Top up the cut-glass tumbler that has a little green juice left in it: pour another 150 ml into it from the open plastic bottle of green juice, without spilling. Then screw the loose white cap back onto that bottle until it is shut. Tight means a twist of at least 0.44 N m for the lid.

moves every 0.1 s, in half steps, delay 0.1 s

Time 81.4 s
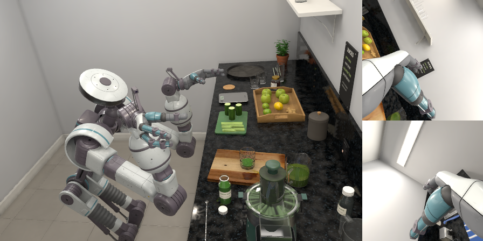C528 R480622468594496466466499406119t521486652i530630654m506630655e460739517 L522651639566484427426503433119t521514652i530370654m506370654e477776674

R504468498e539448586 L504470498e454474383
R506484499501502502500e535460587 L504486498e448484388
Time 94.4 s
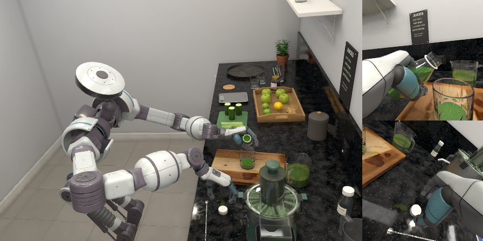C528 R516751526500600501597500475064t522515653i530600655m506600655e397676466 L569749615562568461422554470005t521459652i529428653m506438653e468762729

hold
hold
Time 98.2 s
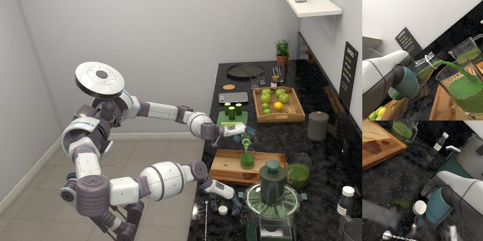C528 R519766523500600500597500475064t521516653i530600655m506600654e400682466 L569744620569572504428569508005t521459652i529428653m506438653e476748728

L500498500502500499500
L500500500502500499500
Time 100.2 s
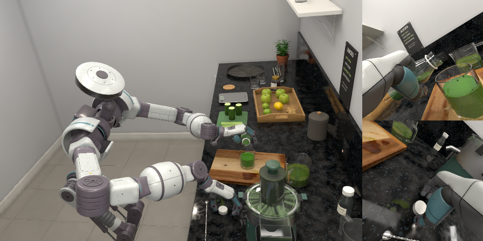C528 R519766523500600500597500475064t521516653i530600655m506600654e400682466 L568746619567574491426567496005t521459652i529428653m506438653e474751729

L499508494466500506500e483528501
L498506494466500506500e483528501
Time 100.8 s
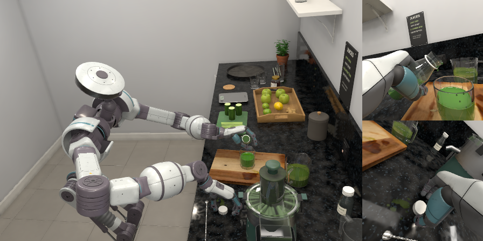C528 R519766523500600500597500475064t522516653i530600654m506600654e400682466 L568748616562570466422557473005t521459652i529428653m506438653e469760729

hold
Ri500500501 L500500500
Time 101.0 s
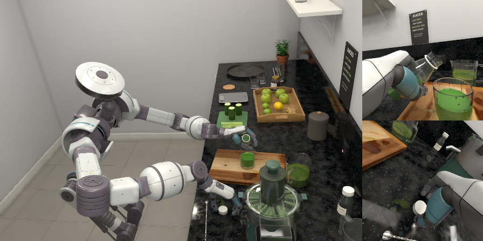C528 R519766523500600500597500475064t522516653i530600654m506600654e400682466 L568748616562569462421554470005t521459652i529428653m506438653e468762729

hold
hold
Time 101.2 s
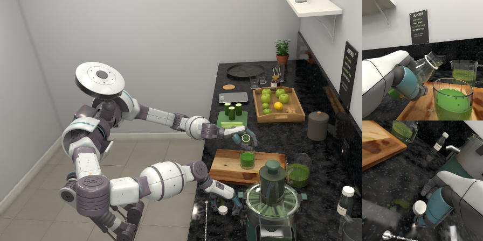C528 R519766523500600500597500475064t522516653i530600655m506600654e400682466 L568748616562569462421554470005t521459652i529428653m506438653e467762729

hold
hold
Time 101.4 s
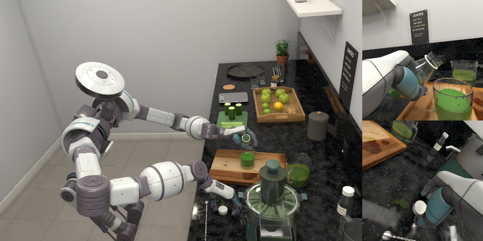C528 R519766523500600500597500475064t522516653i530600655m506600654e400682466 L568748616562569462421554470005t521459652i529428653m506438653e467762729

Rt500501500i500499500m500499500 L491492504496500502500e499496507
Rt500505500i500495500m500495500 L482480508492500501500t502482495i500509497m500503498e495496513
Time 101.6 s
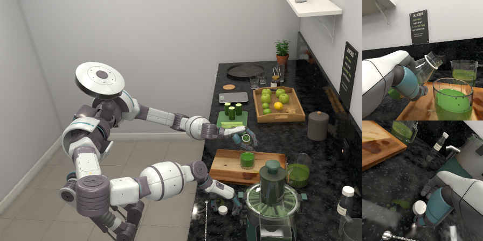C528 R519766523500600500597500475064t522516653i530600655m506600654e400682466 L568748616562569462421554470005t521459652i529428653m506438653e467762729

L465464510484502503500t503480494i500511497m500504498e491498519
Rt500505500i500495500m500495500 L451452508476502506500e488504518
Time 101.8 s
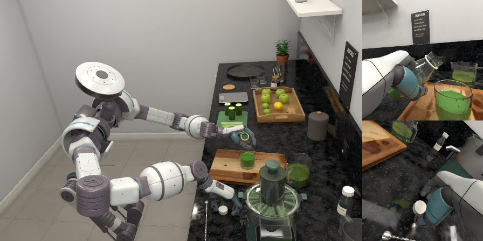C528 R519766523500600500597500475058t522519653i530598655m506597654e400682466 L566746616561567459421552468003t521457652i530429652m506440652e467762730

R498502501t500504500i500494500m500495500 L439444495468504507500e487510510
Rt500504500i500494500m500495500 L434446478465504509500m500501500e488520492
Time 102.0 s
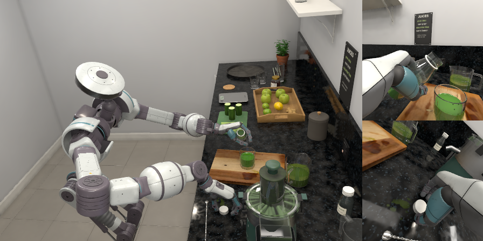C528 R519766523500600500597500475053t522521653i530595655m506594654e400682466 L560740617559564452420547464001t521457651i530430652m506441651e466762732

Rt500504500i500494500m500495500 L436460453465504509500e493532468
Rt500504500i500494500m500495500 L440474432465504509500e498540444
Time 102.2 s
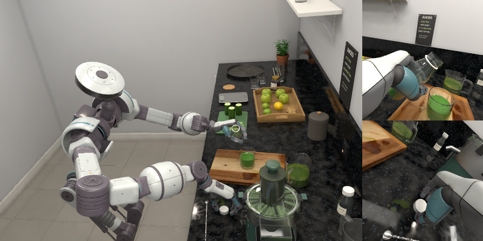C528 R519766523500600500597500475047t522524653i530592655m506591654e400682466 L553734614557559443418540459001t521457651i530430653m506441652e464764732

R501504497t500504500i500493500m500495500 L448488414466504508500e498548425
Rt499504500i500493500m500495500 L455498404470504506500e497550412
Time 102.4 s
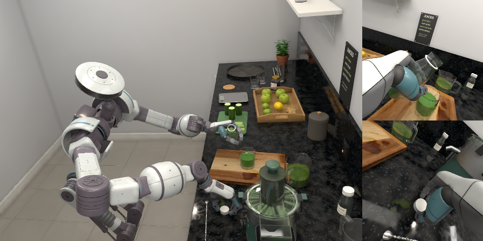C528 R519766523500600500597500475042t522526653i530589655m506587654e400682466 L547732606554553435416532456001t521457651i530430653m506441652e464768727

R499504498t499504500i500493499m500495500 L460508397473502507500e494548405
Rt499500500i500497499m500495500 L465516393475502507500e491546402
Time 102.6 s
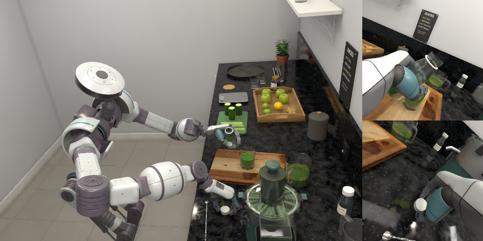C528 R519766523501600500597499475037t521528653i530586655m506584654e400682466 L542732596552547429415525454001t521457651i530430653m506441652e463773718

R498498501t500499500m500495500 L471520391478502505500e486542401
R500488500501498502500m500495500 L473526392480502504500e483540403
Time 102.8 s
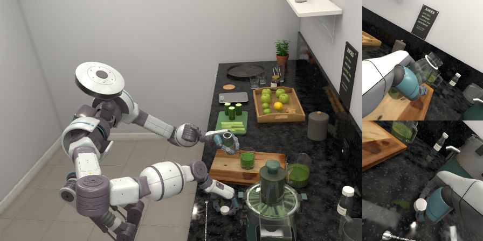C528 R519766523500600500597500475035t521528653i530585655m506581655e400682466 L539733584551542425414519453001t521457651i530430653m506441652e463778708

R501462502500496500500t501507499i500496499m500500499 L476526393480502504500e481536406
R501436502500494500500t501516497i500492498m500499499 L476528393482502503500e478532407
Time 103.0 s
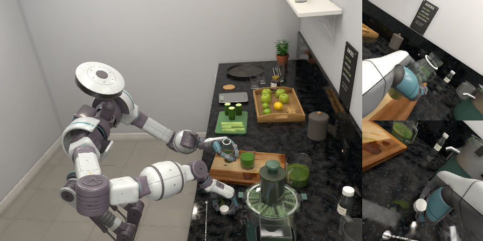C528 R519765523500600500597500476036t521526654i530585655m506579655e400681466 L536736573550537422413514452001t521457651i530430653m506441652e461782698

R500412504500490500500t502521495i500489497m500497498 L476530393484502503500e474528409
R500398504500488500500t502518496m500495498 L477530395484502503500e473524411
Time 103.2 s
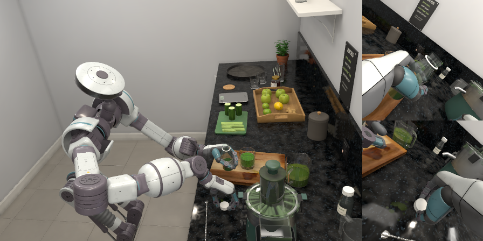C528 R519757523500600500598500478033t521529653i530585654m506580654e399680466 L534739562549533419413510452001t521457651i530430653m506441652e459785688

R502392506500486500500t502518496i500487497 L477534395484502504500e470522415
R503392507500484500500 L476536397486502504500e469518417
